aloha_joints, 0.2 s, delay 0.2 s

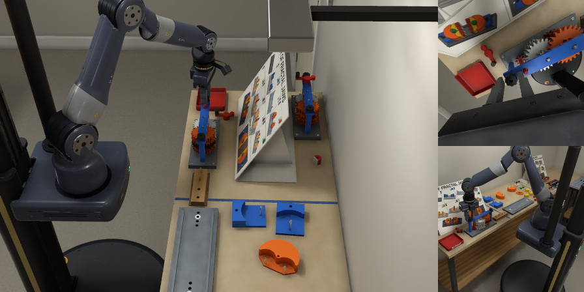R joints -45 41 80 0 58 -122, 404 349 928, 0 1 -100, -21 -98 -1, 32. Torso joints 505. Base. Camera 527 -1120 2022, -4 75 -67, 100 4 -2
[-0.789, 0.719, 1.403, 0.004, 1.013, -2.138, 0.29, 0.505, 0.000, 0.000, 0.000]

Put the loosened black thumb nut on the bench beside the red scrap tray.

[-0.789, 0.720, 1.399, 0.003, 1.021, -1.237, 0.29, 0.505, 0.000, 0.000, 0.000]
